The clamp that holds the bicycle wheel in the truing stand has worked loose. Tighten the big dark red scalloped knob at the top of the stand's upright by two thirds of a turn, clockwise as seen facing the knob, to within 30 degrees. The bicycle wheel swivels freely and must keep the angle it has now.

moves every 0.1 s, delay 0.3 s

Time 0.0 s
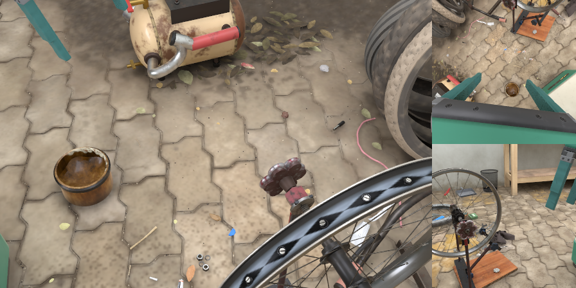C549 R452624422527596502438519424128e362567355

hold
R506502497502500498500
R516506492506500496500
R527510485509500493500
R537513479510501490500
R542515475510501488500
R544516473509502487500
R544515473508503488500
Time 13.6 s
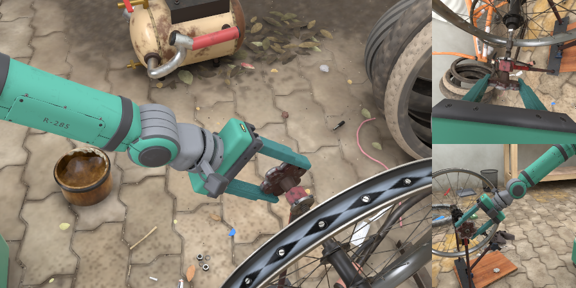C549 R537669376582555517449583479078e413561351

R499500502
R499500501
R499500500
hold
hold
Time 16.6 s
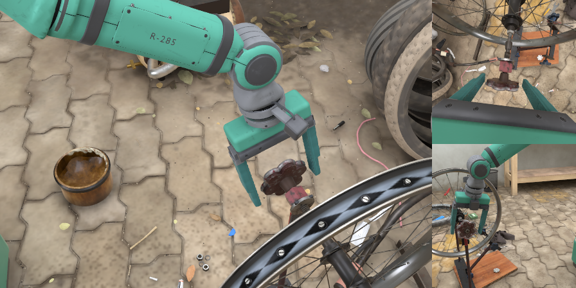C549 R534671375527596494411523460107e439546360

R500500500500500500490
R500500500500500500490
R500500500502500496490
R501500501505500490500
R502500501507500485500
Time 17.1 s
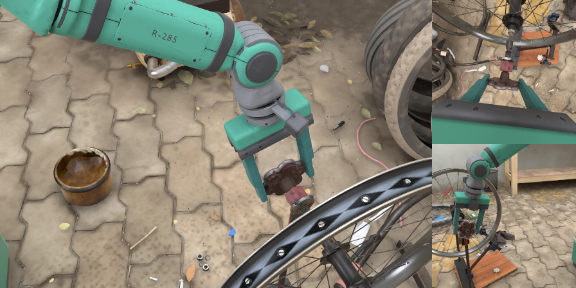C549 R535671375527596493411522459082e440546360

R502499501508500483500
R502499501508500483500
R502499501508500483500
R502499501508500483500
R502499501508500483500
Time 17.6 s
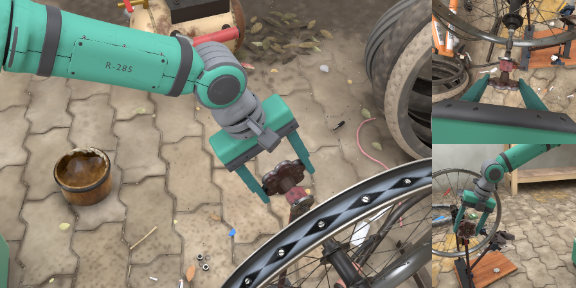C549 R536671376548588503419546464082e424556354

R502499501507500483500
R502499501507500483500
R502499501507500484500
R502499501507500484500
R501499500505500488500
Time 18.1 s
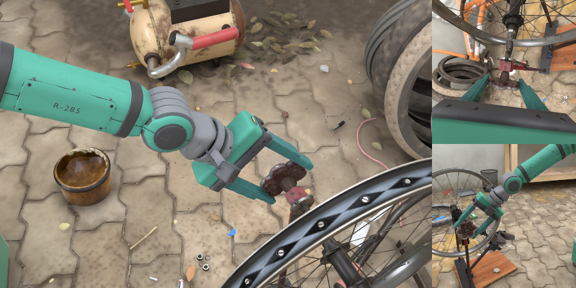C549 R537670376575564515440576475082e410562351

R500500500502500494500
R500500500
hold
hold
R500501500499500501525
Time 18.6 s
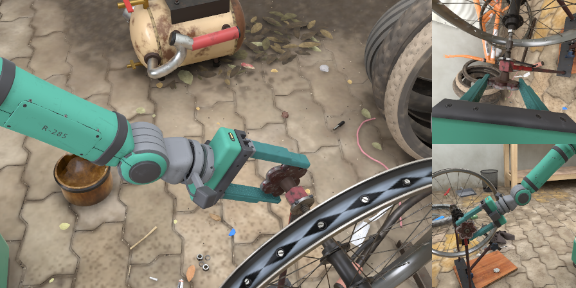C549 R537669376585548519455587482082e415560352

R500501500498500503500
R500501500496499508500
R499502499493499513500
R498502499492500516500
R498501500492499517500
R498502499492499517500
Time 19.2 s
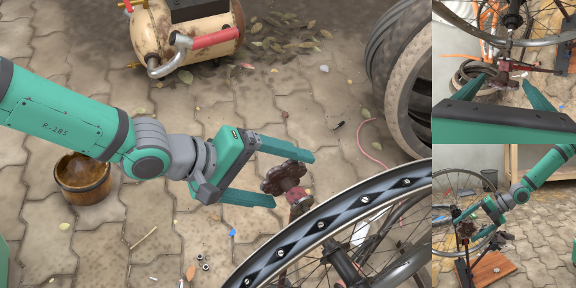C549 R537669376582554518450584480107e413561352

R499502499492500517500
R498502499492500517500
R498501499492499517500
R498501499492499517500
R498501499492500517500
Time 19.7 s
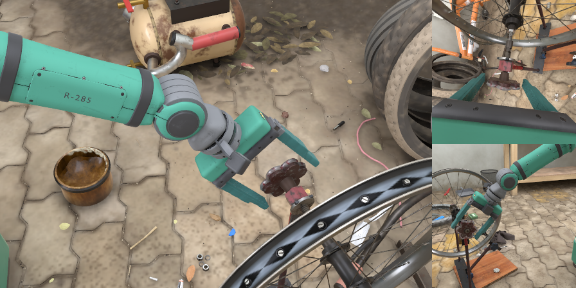C549 R536671376562578509428561468107e414561352

R498501499492500518500
R498500500493499516500
R499499500496499510500
hold
hold
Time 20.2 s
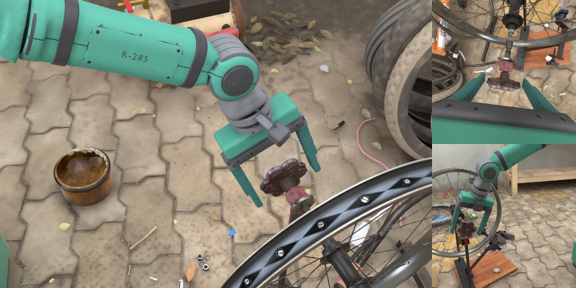C549 R535671375536593496414531461107e432551357

R500500500500501501500
hold
R500500500500500500500
hold
hold
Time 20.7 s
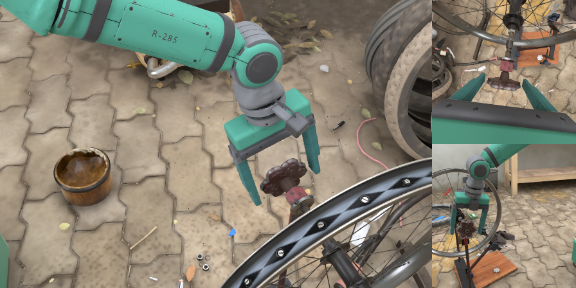C549 R535671375527596493411522459107e441545361

R500500500500500500460
R500500500500500500460
R500500500500500500460
R500500500500500500490
R500500500500500499490
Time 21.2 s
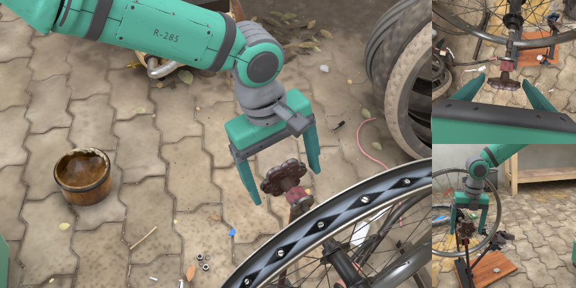C549 R535671375527596493411522459098e440545360

R501500500503500493490
R502499500506500487500
R502499501508501483500
R502499501508501483500
R502499500508500483500
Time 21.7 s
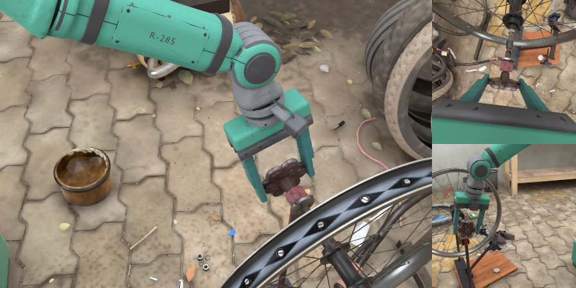C549 R535671375530595495412526460084e436548359

R502498500508500483500
R502498500508501482500
R502498500508501482500
R502498500508500483500
R502498500508500484500
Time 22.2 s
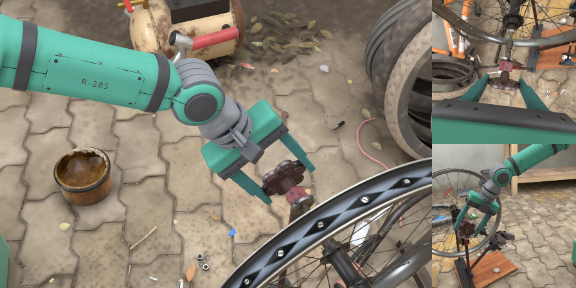C549 R536670376559581508425558467084e415560353

R502499500507501484500
R501499500507501485500
R501499500504500491500
hold
hold
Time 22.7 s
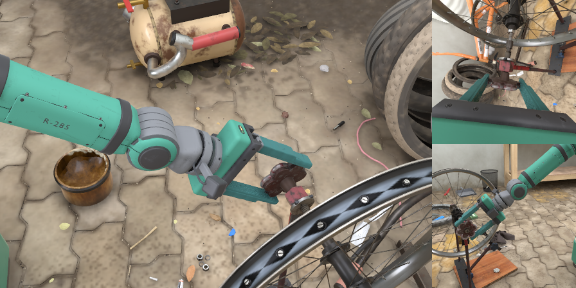C549 R537669376581555517448583479084e412561351

hold
R500500500500500500540
R500500500500500500540
R500500500500500500530
hold
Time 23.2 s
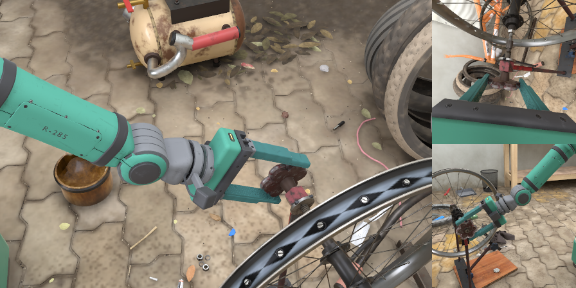C549 R537669376586548519455587482098e416560352

hold
hold
R497499499499500501500
R491495497497499505500
R485491495496499507500
R484488496497500507500
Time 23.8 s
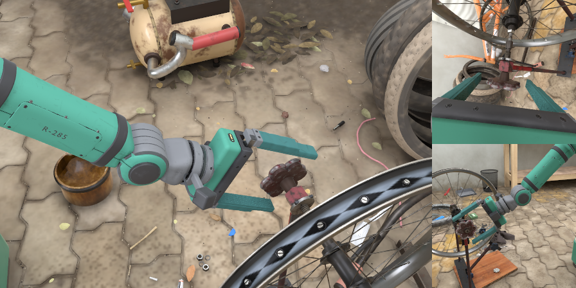C549 R537669376586548519455587482128e414560352

R485488497497500506500
R486488498497500505500e472506501
R486489499498500505500e474505508
R483485499498500506500
R477475495497500507500
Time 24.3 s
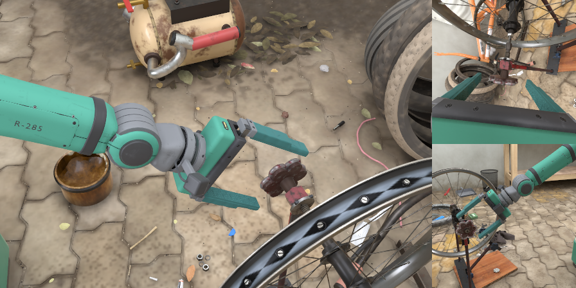C549 R531664374580558516446581477128e398565347

R472469494496500507500
R473470494497500505500
R479478495
R489489498
R497498499500500500500
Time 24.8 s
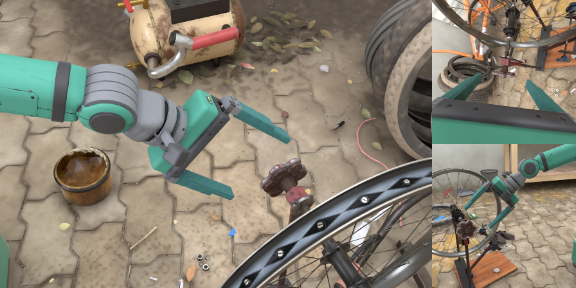C549 R520653373572568514437573473128e379568355

hold
R501500500
hold
hold
hold
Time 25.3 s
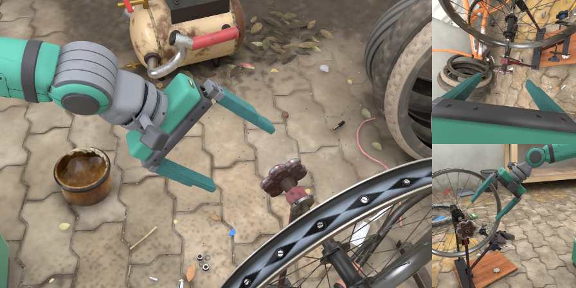C549 R514648372571570513435571472128e372567359

hold
hold
hold
hold
hold
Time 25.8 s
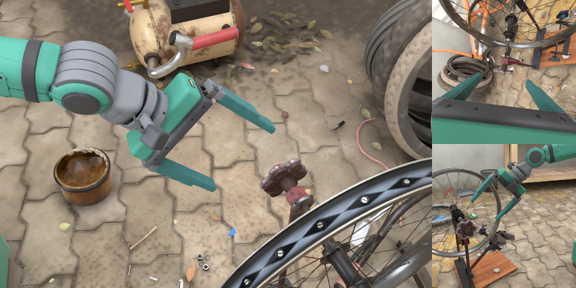C549 R514648372571570513435571472128e372567359

hold
hold
hold
hold
hold
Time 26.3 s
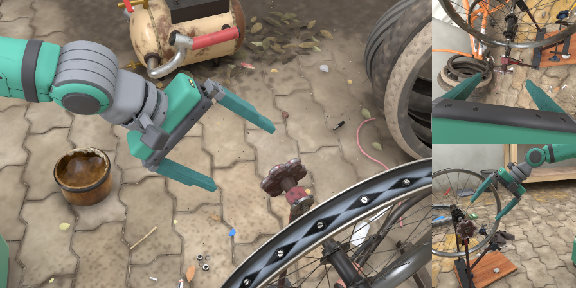C549 R514648372571570513435571472128e372567359

done
